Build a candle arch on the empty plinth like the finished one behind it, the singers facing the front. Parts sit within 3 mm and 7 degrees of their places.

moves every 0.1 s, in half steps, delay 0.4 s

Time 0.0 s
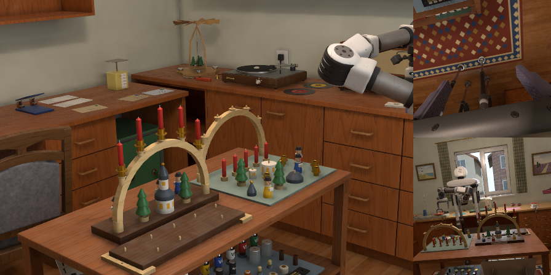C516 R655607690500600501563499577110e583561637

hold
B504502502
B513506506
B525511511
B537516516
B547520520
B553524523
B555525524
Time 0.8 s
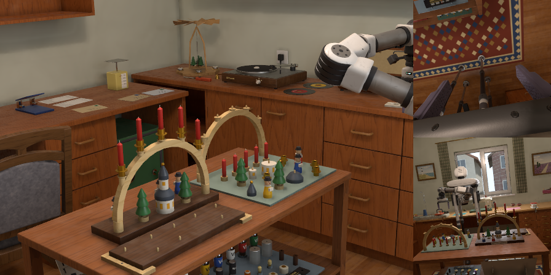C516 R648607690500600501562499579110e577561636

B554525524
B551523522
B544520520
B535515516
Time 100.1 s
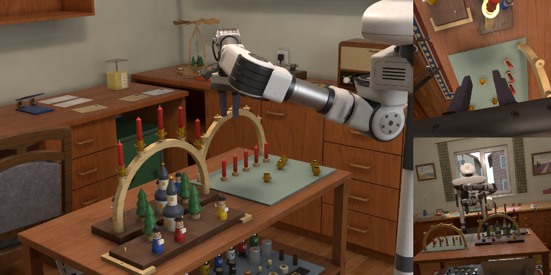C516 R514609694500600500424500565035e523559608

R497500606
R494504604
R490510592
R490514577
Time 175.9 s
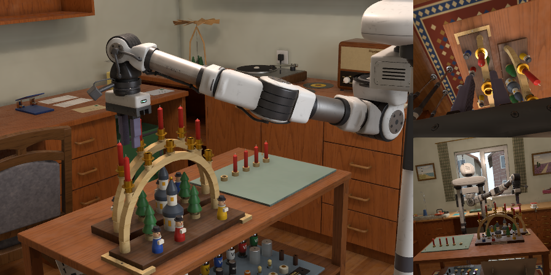C516 R453598593499600500424499565027e535567568

R572516578
R568520579
R567522582
R564524585
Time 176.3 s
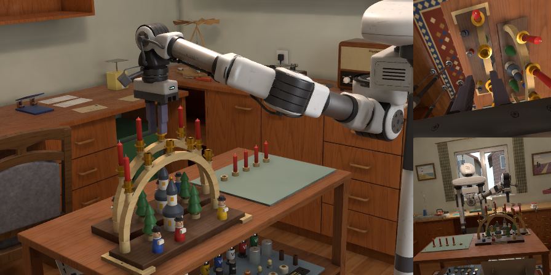C516 R468597607499600500424500566027e541563563

R560528585
R556530587
R554532588500500500500
R551532589e466512537
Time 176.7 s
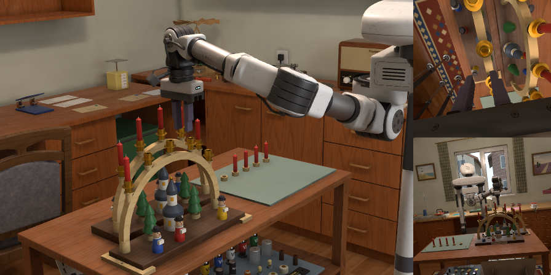C516 R484602627499600500424500565027e542562561

R546534589
R544534590
R542536591
R539536592
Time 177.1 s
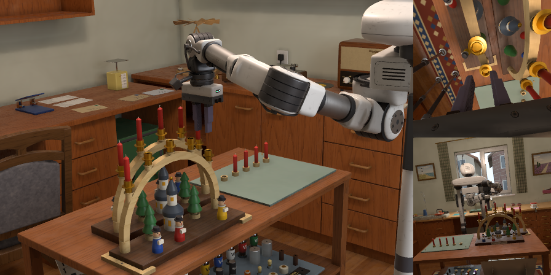C516 R496608646499600500424500566027e537563567

R535538594
R533538593500500500500
R529538594
R527540595
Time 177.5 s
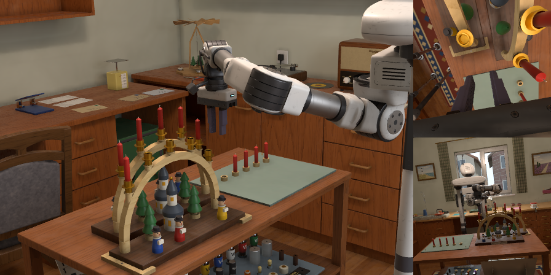C516 R505616666500600500424500566027e529564580

R523542595
R520542594
R518544595
R516546596
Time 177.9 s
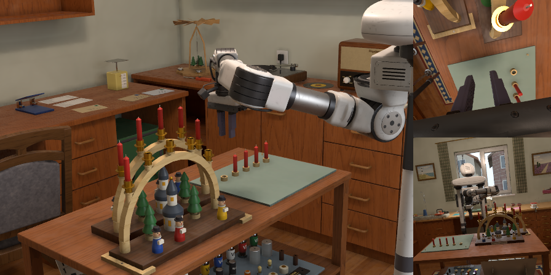C516 R512625687500600500425500566027e522566598

R514546595
R512546591
R508546577
R504542564
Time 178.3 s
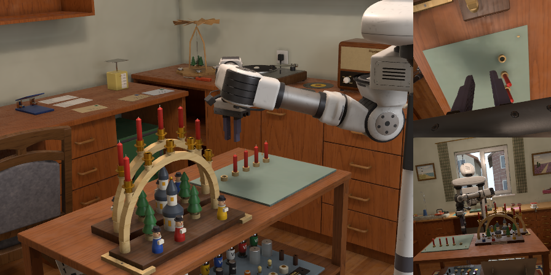C516 R516635708500600500425500566027e518571619

R501532541
R500522520
R501512506
hold
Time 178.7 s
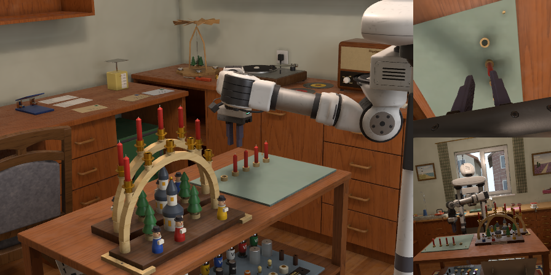C516 R517645725500600500425500566027e519577636

hold
hold
R498516501
R497534503
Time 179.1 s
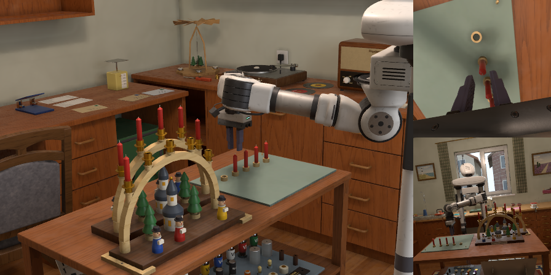C516 R518648728500600500425500566027e519579639

R499546503
R500548500
R499538498
R499528498
R498514501
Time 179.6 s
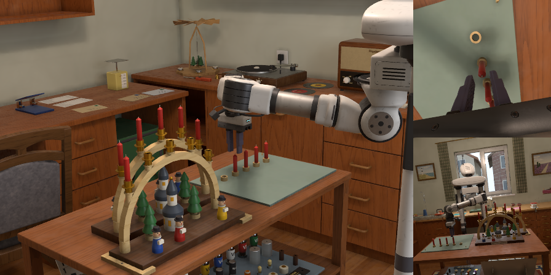C516 R517653728500600500425500566027e519582640

hold
R500500500
R500500500500500500473
hold
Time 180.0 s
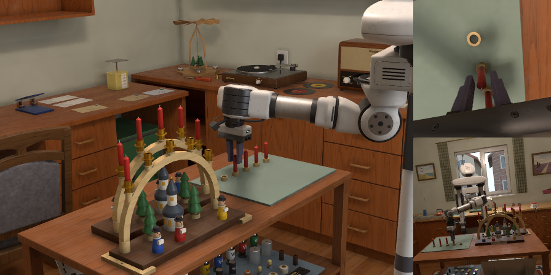C516 R517660728500600500425500566027e518586640

R500500500
hold
hold
hold
hold
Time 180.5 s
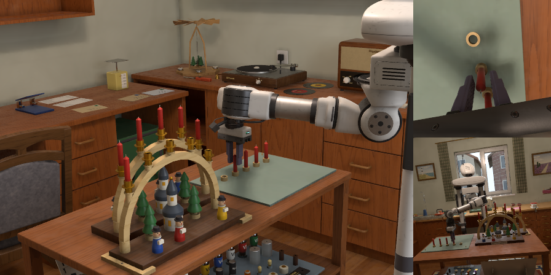C516 R517660728500600500425500566022e518586640

hold
R500484500
R499466498
R499438487
R496418476
R491412456
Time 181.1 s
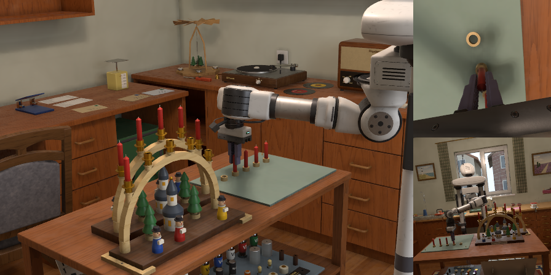C516 R517660728500600500425500566013e518585640

R487416436
R484422424
R481428419
R477436414
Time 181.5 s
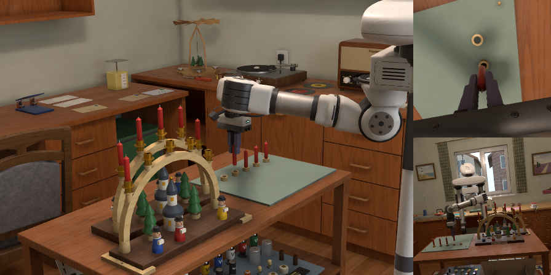C516 R516646724499600500425499566013e518576633

R474440413
R474444411
R471446410
R468448409
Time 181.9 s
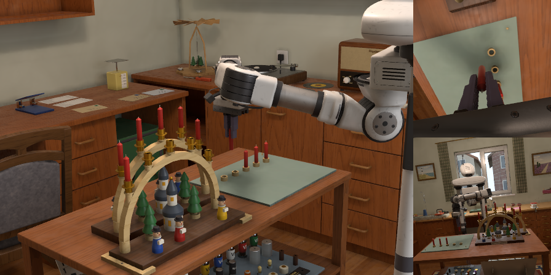C516 R513629707499600501425499566013e519568616

R467450407
R465454406
R463456407
R459458409
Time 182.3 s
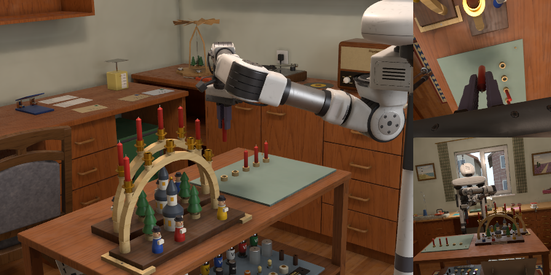C516 R507617688499600500425499566013e523563597

R458460409
R455462408
R454462407
R452464407500500500500
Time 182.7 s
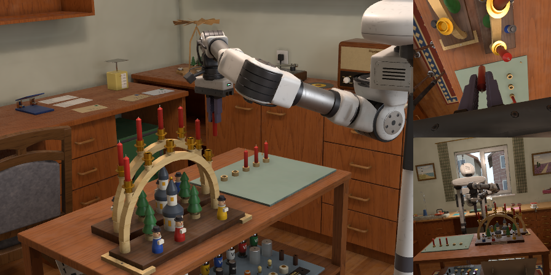C516 R500607670499600500424499566013e528561585

R449468409
R447472410
R445472411500500500500
R443476411
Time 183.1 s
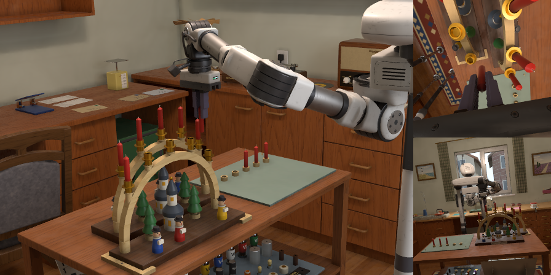C516 R489598647500600500424499566013e535560572

R440480410
R437488412
R437496417
R443510427
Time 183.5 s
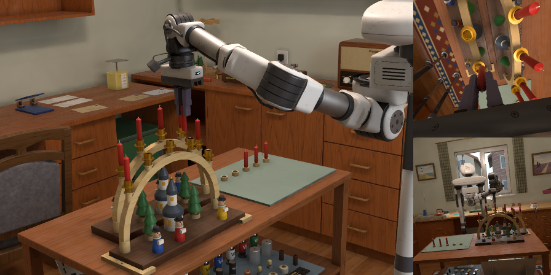C516 R477591627500600501424500566013e538560567

R452522442
R469526465
R487524486
R497514497
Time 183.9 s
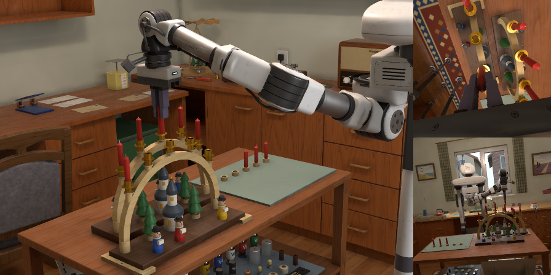C516 R464589608500600501424500566013e538562567

hold
hold
R501512502
R499524503
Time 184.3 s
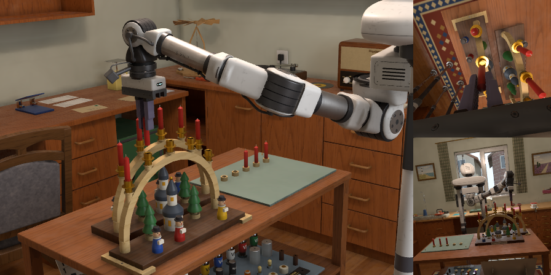C516 R459594601500600500425500566013e537564567

R499528503
R501524502
R500522500
R500518500
